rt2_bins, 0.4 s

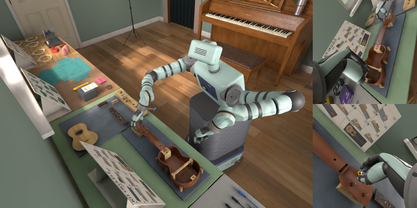R 670 7 92, 1 0 -100, 97 23 1, 19, tips 13 24 105, 20 55 106, 6 55 105. L 472 355 202, 0 0 -100, -94 35 0, 0, tips 18 -37 68, 15 -41 105, 5 -37 62. Base. Camera 885 831 1003, -29 -69 -66, -90 44 -7

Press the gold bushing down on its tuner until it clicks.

0 128 128 128 128 128 128 245 127 131 128 128 124 128 128 124 128 128 128 128 128 128 128 255 128 128 128 128 128 128 128 128 128 128 128 128
